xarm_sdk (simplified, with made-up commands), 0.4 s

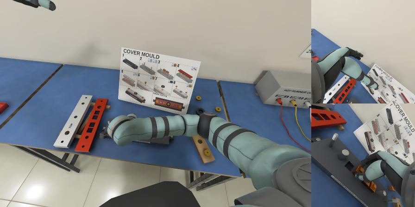R 428 -14 50, 3 -2 -100, 94 -35 4, 17, tips 14 25 104, 20 54 105, 5 54 105. L 460 99 511, 41 -75 -52, -86 -51 7, 81, tips 13 10 103, 18 -89 104, 3 -89 105. Base. Head -16 45. Camera 126 -21 580, 60 -19 -77, -27 -96 3
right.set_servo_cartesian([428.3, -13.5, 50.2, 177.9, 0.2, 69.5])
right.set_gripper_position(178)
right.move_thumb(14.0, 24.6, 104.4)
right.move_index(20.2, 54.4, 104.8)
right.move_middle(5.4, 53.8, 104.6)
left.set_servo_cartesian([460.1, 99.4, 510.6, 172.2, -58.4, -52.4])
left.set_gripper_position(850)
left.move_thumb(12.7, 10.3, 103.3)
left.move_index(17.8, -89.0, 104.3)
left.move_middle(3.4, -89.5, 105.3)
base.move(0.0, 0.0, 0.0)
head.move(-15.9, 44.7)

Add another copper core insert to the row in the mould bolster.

right.set_servo_cartesian([427.4, -13.9, 36.4, 178.3, 0.3, 69.5])
right.set_gripper_position(20)
right.move_thumb(16.0, 57.6, 88.4)
right.move_index(17.4, 38.7, 98.9)
right.move_middle(4.4, 37.8, 97.6)
left.set_servo_cartesian([460.4, 99.4, 510.6, 172.3, -58.4, -52.5])
